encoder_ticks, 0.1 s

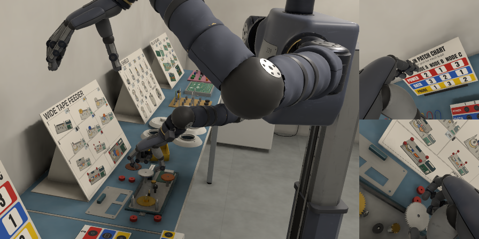R joints 0 26 -38 119 -12 -83 60, 412 -160 58, 0 0 -100, 96 -28 0, 33, tips 15 13 109, 15 80 111, 6 43 74, -10 40 64, -21 39 58. L joints 92 51 -58 103 70 -98 44, 560 252 504, 0 0 -100, -100 0 0, 96, tips 15 12 123, 21 -106 124, 4 -106 125, -13 -107 122, -28 -104 102. Torso joints 862. Base. Camera 475 1068 699, -12 -93 -35, -99 10 7
2048,2343,1615,3401,1915,1105,2735,33,15,13,109,15,80,111,6,43,74,-10,40,64,-21,39,58,3091,2628,1392,3219,2842,934,2553,96,15,12,123,21,-106,124,4,-106,125,-13,-107,122,-28,-104,102,862,0,0,2048

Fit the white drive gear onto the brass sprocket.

2035,2359,1627,3390,1922,1133,2738,33,15,14,109,15,80,111,6,44,74,-10,40,66,-21,39,59,3091,2628,1392,3219,2842,934,2553,96,15,12,123,21,-106,124,4,-106,125,-13,-107,122,-28,-104,102,862,0,0,2048
